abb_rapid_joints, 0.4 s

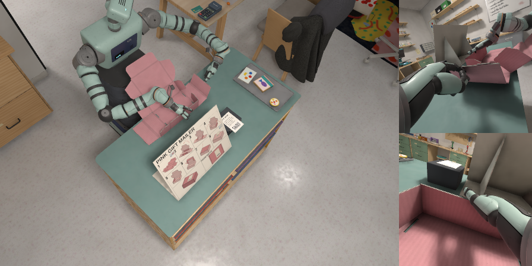R joints 72 36 -54 100 51 -79 117, 613 9 846, 16 49 -86, 98 -17 9, 0, tips 54 80 67, 19 68 88, 4 70 93. L joints 40 60 -12 87 141 -80 -7, 542 256 873, -18 -58 -80, -67 67 -33, 0, tips 28 -65 79, 23 -91 102, 4 -34 54. Torso joints 151. Base. Camera 1203 -600 2239, -28 36 -89, 73 68 5
T_ROB_R: MoveAbsJ [71.6,35.9,-53.9,99.8,50.5,-79.5,116.8], vmax, fine, tool0;
T_ROB_R: g_MoveTo 0.0;
T_ROB_R: Set_thumb [54.1,80.4,66.6];
T_ROB_R: Set_index [19.4,67.9,88.3];
T_ROB_R: Set_middle [4.0,70.3,93.0];
T_ROB_L: MoveAbsJ [40.0,60.2,-11.8,87.2,140.8,-80.3,-6.6], vmax, fine, tool0;
T_ROB_L: g_MoveTo 0.0;
T_ROB_L: Set_thumb [27.6,-65.1,79.4];
T_ROB_L: Set_index [23.1,-90.7,102.2];
T_ROB_L: Set_middle [4.3,-34.1,53.5];
Set_torso [150.8];
Set_base [0.0,0.0,0.0];

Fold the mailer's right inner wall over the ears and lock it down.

T_ROB_R: MoveAbsJ [70.5,35.4,-54.1,99.4,49.2,-77.7,117.3], vmax, fine, tool0;
T_ROB_R: Set_thumb [53.3,80.8,66.4];
T_ROB_R: Set_index [19.3,68.0,88.4];
T_ROB_R: Set_middle [5.0,71.3,93.0];
T_ROB_L: MoveAbsJ [46.9,55.7,-11.9,81.4,145.0,-90.6,-18.1], vmax, fine, tool0;
T_ROB_L: Set_index [25.6,-93.1,101.7];
T_ROB_L: Set_middle [4.3,-34.1,53.4];
Set_base [0.0,0.1,0.0];
